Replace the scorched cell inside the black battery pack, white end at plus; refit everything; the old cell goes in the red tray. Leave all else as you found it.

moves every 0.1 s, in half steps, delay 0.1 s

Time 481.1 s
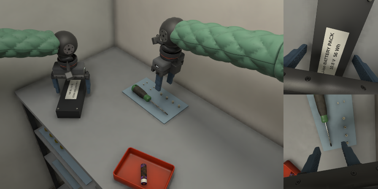C542 R528646427495600505572500569050e593555318 L441670441500600500400500497110e347575363

L500496498
L500490498
L500476498
L498456498500502500500
L498434498
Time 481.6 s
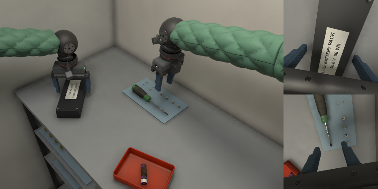C542 R528646427495600505572500569050e593555318 L441668441500600500400500497110e347574363

L498414498e506466509
L498400498
L500394498
L500406498
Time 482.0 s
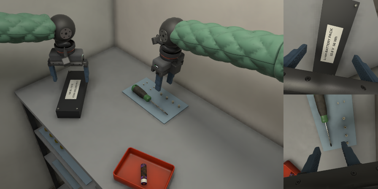C542 R528646427495600505572500569050e593555318 L441652441500600500400500497110e343566364

L498430498
L498460498
L498480498
hold
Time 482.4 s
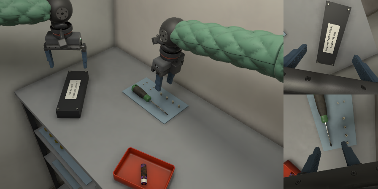C542 R528646427495600505572500569050e593555318 L441638441500600500400500497110e341560364

hold
hold
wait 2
L499498496e523506506
Le523506506
